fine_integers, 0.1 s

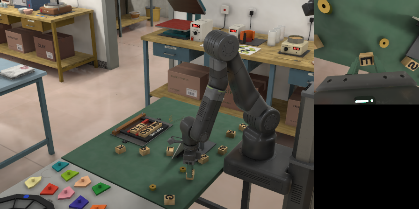R 260 262 47, 0 0 -100, 41 -91 0, 41. Base. Camera -433 1418 1024, 54 -72 -43, -81 -59 -2
25984,26181,4691,-30733,-6505,11,4084,0,0,0

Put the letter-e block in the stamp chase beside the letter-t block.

27216,27013,7772,-30595,-6988,-64,2984,-6,9,0
